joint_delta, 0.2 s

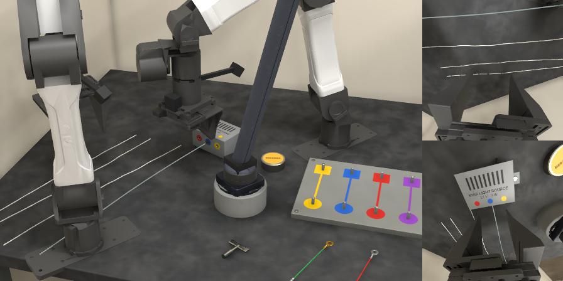R joints 70 12 104 63 91 -33, 182 -36 845, 2 1 -100, -97 -24 -2, 53. L joints 23 -5 112 74 88 21, 239 201 891, -2 -3 -100, 4 100 -3, 75. Camera -864 631 1560, 72 -47 -51, -56 -83 -2

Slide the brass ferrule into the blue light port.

R504492448543490504500
